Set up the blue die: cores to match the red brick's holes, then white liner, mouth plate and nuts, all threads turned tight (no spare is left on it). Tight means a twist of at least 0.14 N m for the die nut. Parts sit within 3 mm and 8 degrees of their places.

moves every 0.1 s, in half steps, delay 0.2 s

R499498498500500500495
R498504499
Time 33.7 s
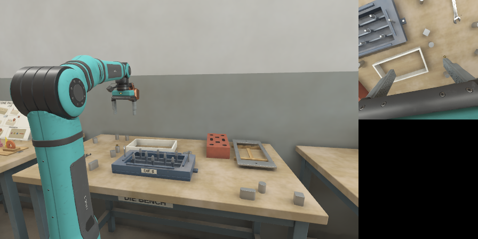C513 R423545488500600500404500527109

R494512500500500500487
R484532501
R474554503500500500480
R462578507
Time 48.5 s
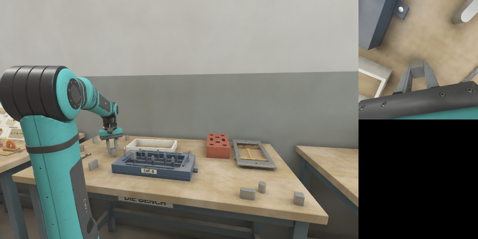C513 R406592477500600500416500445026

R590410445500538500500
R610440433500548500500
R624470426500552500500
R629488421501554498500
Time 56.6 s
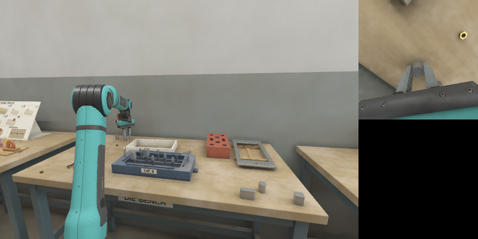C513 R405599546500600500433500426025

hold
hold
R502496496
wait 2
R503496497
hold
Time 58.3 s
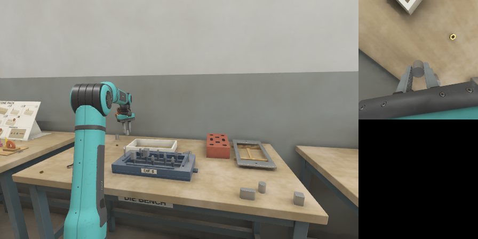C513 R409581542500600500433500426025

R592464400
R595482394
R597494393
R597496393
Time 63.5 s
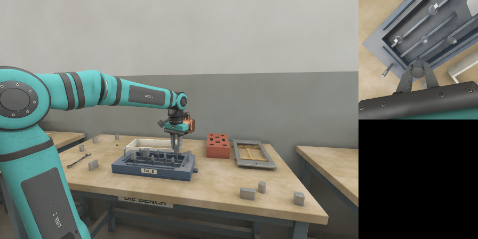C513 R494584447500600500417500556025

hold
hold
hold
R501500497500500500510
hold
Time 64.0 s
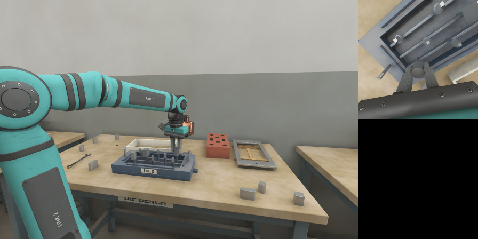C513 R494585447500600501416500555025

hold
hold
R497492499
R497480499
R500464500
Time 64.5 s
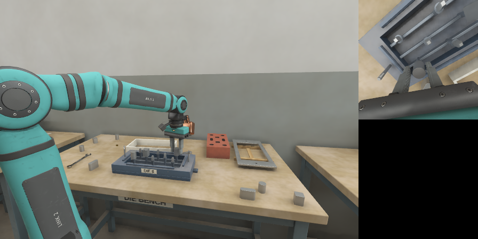C513 R495585447500600501416500555035

R503448505500504500500
R512450518500518500500
R525466541500536500500
R542492566500556500503
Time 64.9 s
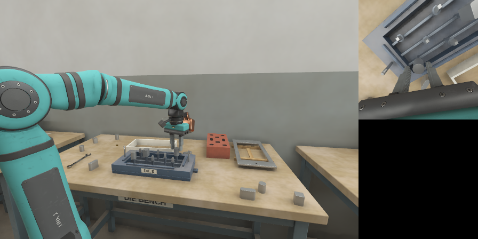C513 R495579448500600501417500556035

R556510586498574501500
R558524589500576500500
R549538576500566500500
R533544553501546498500
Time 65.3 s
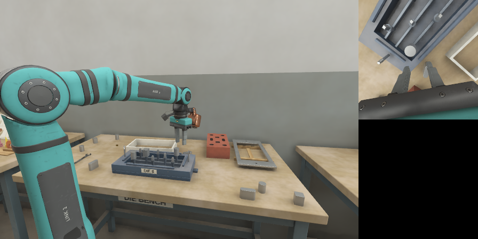C513 R504578462500600500447500585038

R515540528500526500500
R504528510
R499514502
hold
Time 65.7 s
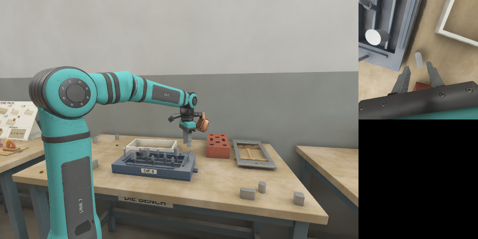C513 R509585469500600500466500594038

R499498497501500498500
hold
hold
R498510499
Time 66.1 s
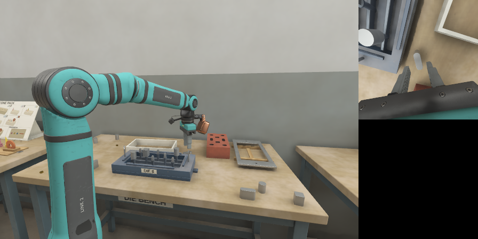C513 R509586469500600500466500594038

R498524499500502500500
R498544499
R498554499
R498554499
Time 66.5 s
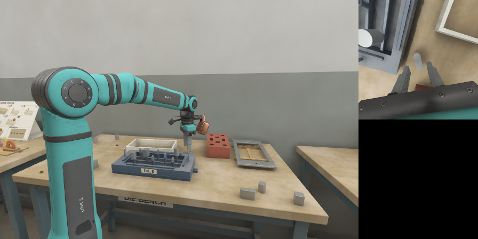C513 R509589469500600500467500594038

R498542499
R499524497
hold
hold
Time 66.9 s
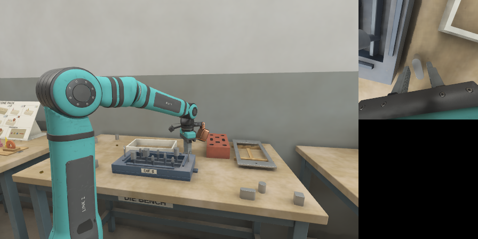C513 R509598469500600500467500595038

R498498499500500500462
hold
hold
hold
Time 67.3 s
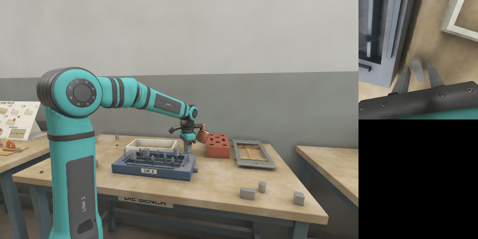C513 R509599469500600500467500595018

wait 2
R498486499
R496470499
R497442497
R491416495502502501500
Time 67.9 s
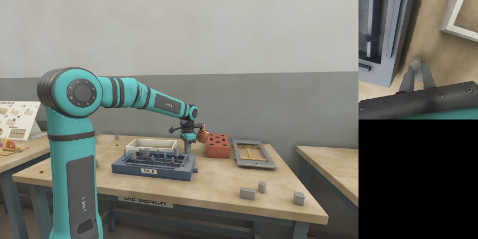C513 R509596469500600500467500595018

R475394487502510501500
R453386478500520500500
R423404465500532500500
R401430455500540500500
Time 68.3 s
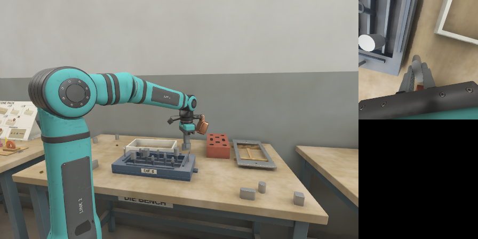C513 R504579467500600500475500597018

R383464446500548500500
R377484444500550500500
R386498448500548502500
R402504456500540502500
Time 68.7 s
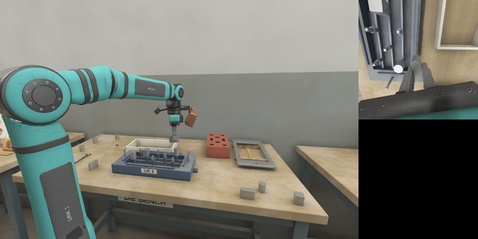C513 R486573459501600501499499600018

R431510467498528502500
R457512479498518500500
R480510489
hold
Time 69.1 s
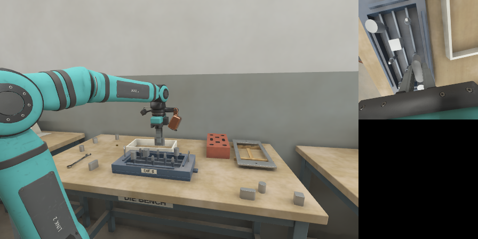C513 R472574453501600500519500598018

R497498497
hold
hold
R500506498
R500514498
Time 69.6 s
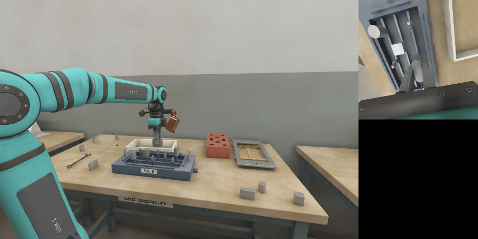C513 R471575452500600500521500598018

R500522498
R500524498
R500526498
R500528498
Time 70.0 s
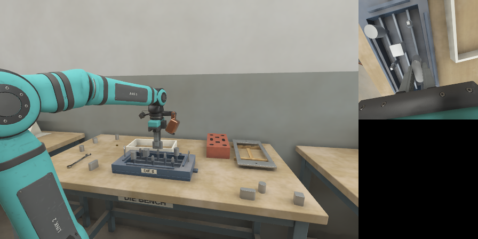C513 R472579452500600500521500598018

R500526498
R500522498
R500512498
hold
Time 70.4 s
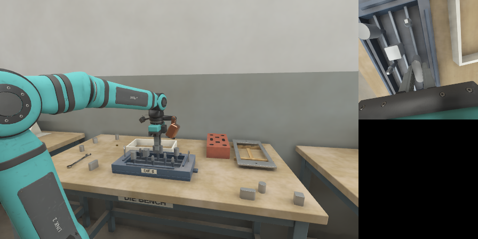C513 R472584452500600500521500598018

hold
R498500498500500500510
R498500498500500500509
hold
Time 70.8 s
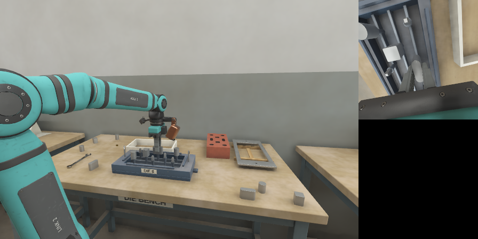C513 R472585452500600500521500598028

hold
R500496498
R500486498
R502474498
R505456495502502500500
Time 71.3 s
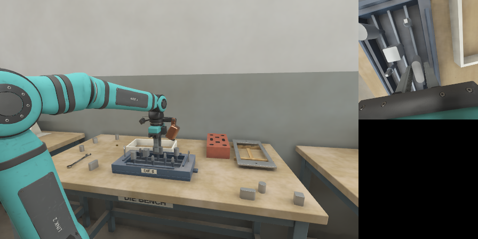C513 R471584452500600500521500598027

R514446491
R536456478500506500500
R562476464500510500504
R589494449500514500500
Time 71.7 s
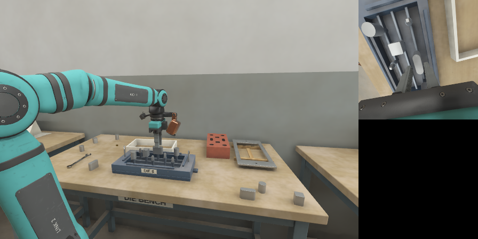C513 R475576450500600500523500597027

R608498436500516500500
R620498430500516500500
R625498428500518500504
R626500428499518498500
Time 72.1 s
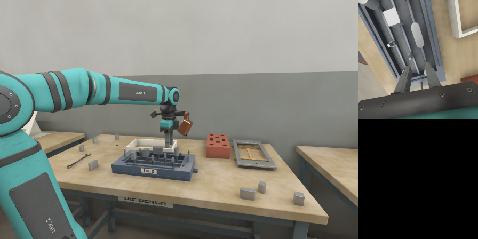C513 R492576441499600501531499595031

R625500428499518498500
R625500428497518499500
R624500429497518499504
R626500428498518496500
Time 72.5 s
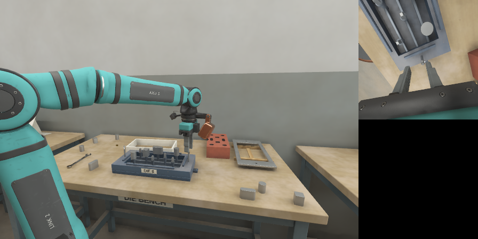C513 R516576427499600501542500591039

R624498427498518496500
R624498427499518498500
R624498427499518498504
R627498427499518498500
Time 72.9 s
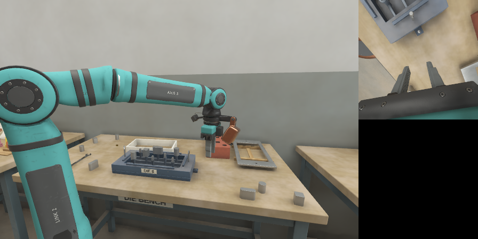C513 R536576416499600501551500586039

R625500428499518498500
R625506428499518498500
R620516430499518498500
R602532439499516498500
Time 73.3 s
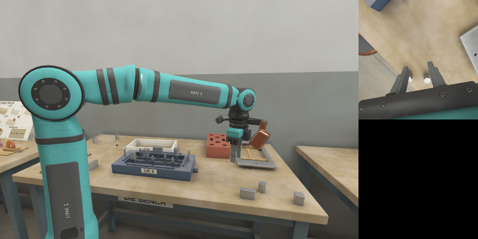C513 R561577402499600501561499579043

R579548452499512498503
R548548470499508498500
R524540485
R506522495
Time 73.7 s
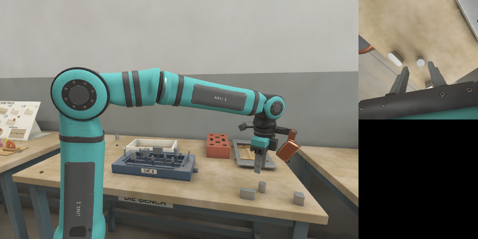C513 R574584395499600501567500575046

R499510499499500499500
hold
hold
R499496499
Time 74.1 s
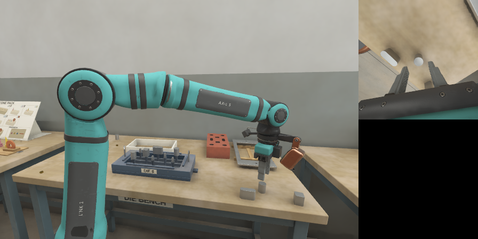C513 R575587395500600501567500574046

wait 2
R499510501
R499524501
R499542501
R497552500
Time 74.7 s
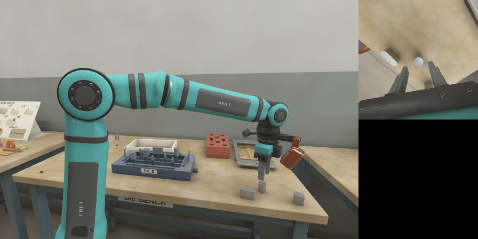C513 R575588395500600500567500574046

R497552500
R497540500
R497522500
hold
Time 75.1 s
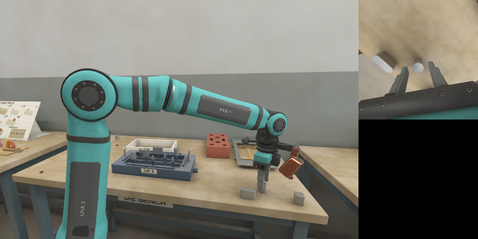C513 R575598395500600500567500574046

hold
R497498497500500500460
R497498497500500500460
R497498497500500500460
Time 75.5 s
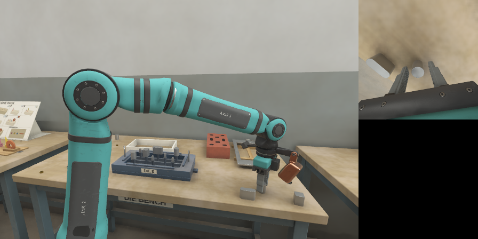C513 R575599395500600500567500574044

R499498499500500500475
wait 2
R497486500
R497470500
R494442500
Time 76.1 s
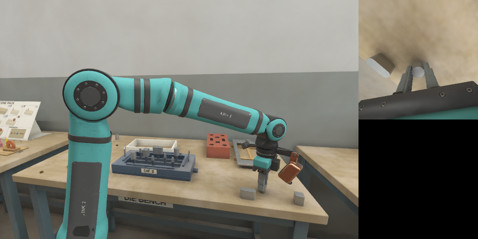C513 R575599395500600500567500574025

R489418502
R471396510
R449390519
R419404530
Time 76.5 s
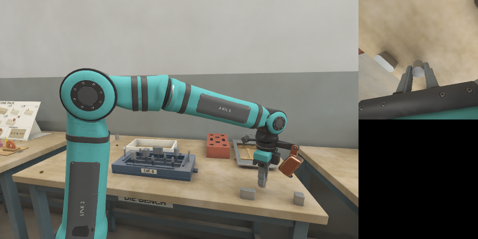C513 R574589395500600500567500574025

R396428540
R380460546
R373480550
R371494552
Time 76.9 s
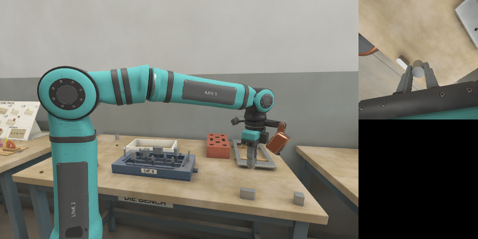C513 R557573402500600500567500574025

R370496553
R369498551
R369498552
R369498551
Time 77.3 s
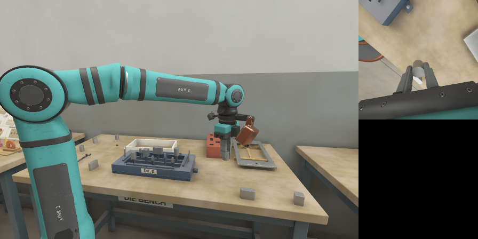C513 R537572410500600500567500574025

R369498551
R369498552
R371500552
R383504547
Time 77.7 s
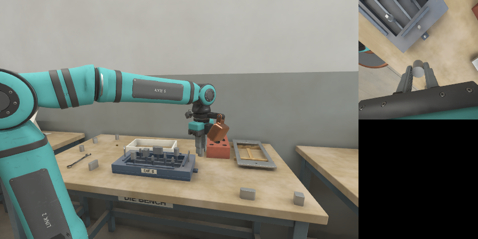C513 R515572420500600500567500574025

R399508540
R428512528
R454512518
R478508509
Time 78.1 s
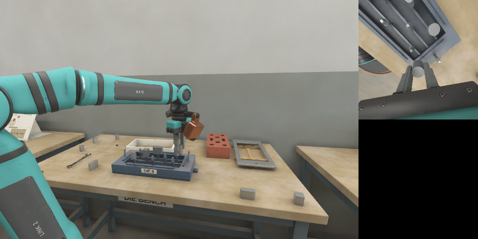C513 R493574428500600500567500574025

hold
hold
R499498499
hold
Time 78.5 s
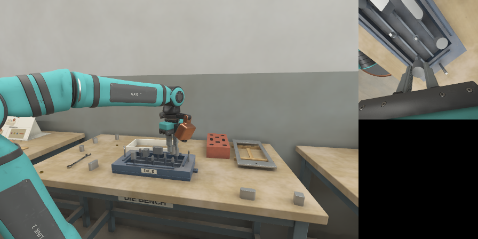C513 R491575429500600500567500574025

R499500499
R499508499
R499518499
R499526499
R499526499500496500500
R499520499500476500500
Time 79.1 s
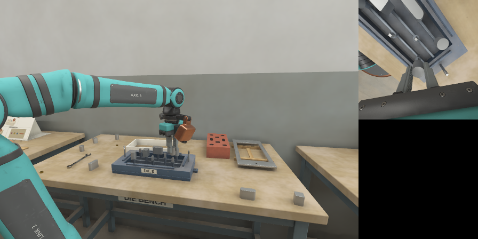C513 R491577429500600500567500574025

R500510497500450500500
R499508498500424500500
R499508498500410500500
R499508498500404500500
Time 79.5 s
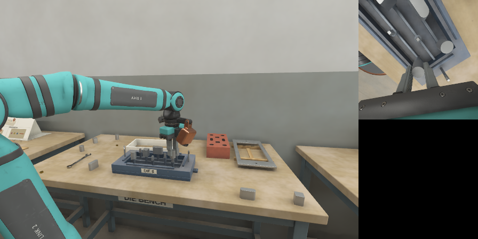C513 R491580429500600500547500588025

R497510499500402500500
R498510498500402500500
R498510498500402500500
R498510498502402500500
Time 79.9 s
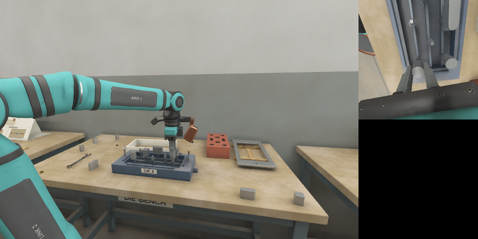C513 R491580429500600500489500599025

R499502498502406501500
R499506497502426501500
R498512499500454500500
R498520499500486500500
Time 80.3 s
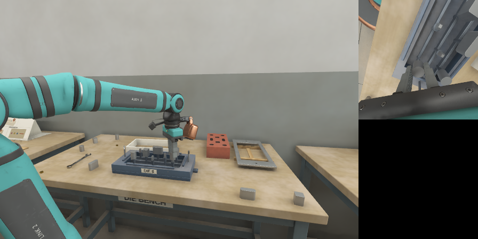C513 R491582429500600500442500582025

R498526499500506500500
R499526499499512501500
hold
R498502499500504500500
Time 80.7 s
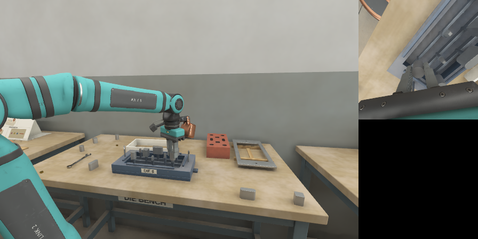C513 R491584429500600500435500576025

hold
hold
R498502499500500500510
hold
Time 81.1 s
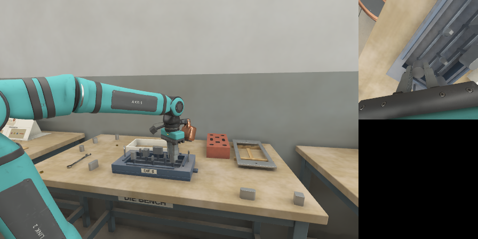C513 R491585429500600500437500578025

hold
hold
R500496497
R500486497
R500472497
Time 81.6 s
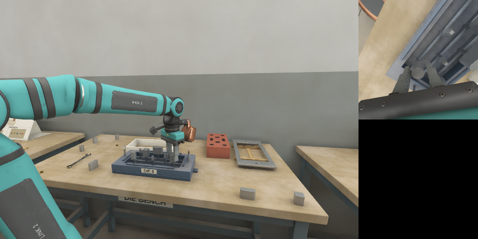C513 R490585429500600500437500578035

R504454495
R515446491
R539458480500496500500
R565478468500492500500
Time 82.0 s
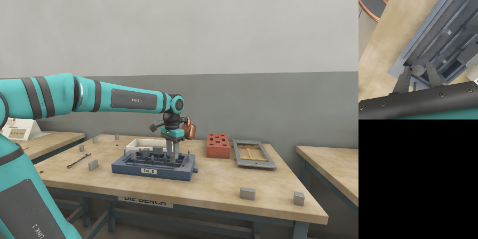C513 R491580429500600500437500578035

R592494454500488500500
R612498445500484500503
R624498438500482500500
R629498437499482499500
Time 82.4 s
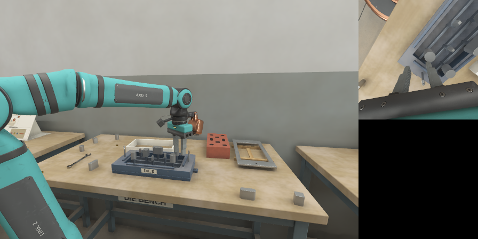C513 R503576423500600500433500574036

R629498434499484499500
R630498436499484499500
R630500435499482499500
R630498436500482497503
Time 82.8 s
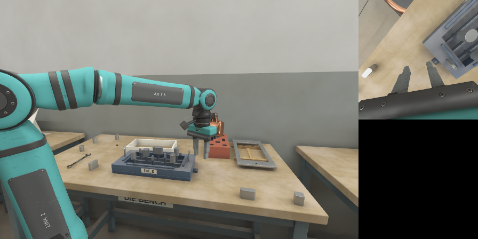C513 R526576413499600500426499567038

R628498435500482497500
R628498436499484498500
R628498435499482498500
R629498436499482498503
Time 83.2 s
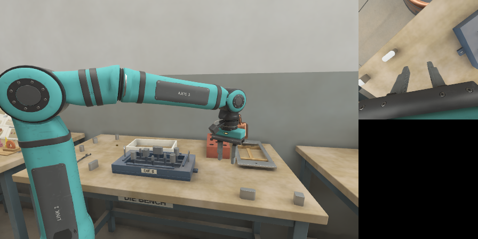C513 R549576402499600501419499558041

R628498436499482498500
R628500437499484498500
R628506437499484498500
R624514438499484498500
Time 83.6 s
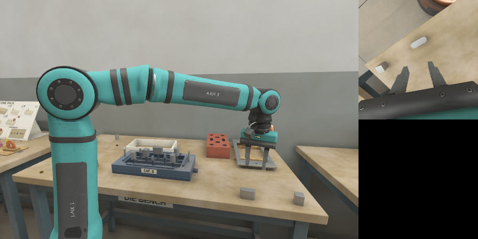C513 R575576389499600501412499548044

R607530446499486498500
R585542456499488498500
R552546474499492498500
R524538485
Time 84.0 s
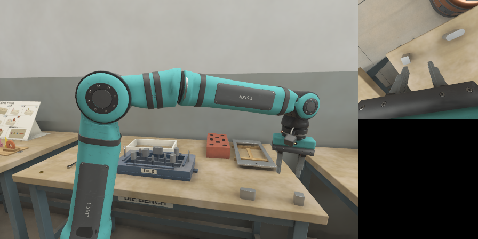C513 R593580380499600501409499541044

R505522496
hold
hold
hold
